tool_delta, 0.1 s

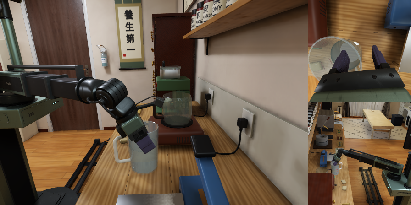R -35 257 459, 46 88 11, 24 0 -97, 61. Camera 379, -1 28 96, 100 3 0

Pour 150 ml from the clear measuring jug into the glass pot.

R503500501500500500460
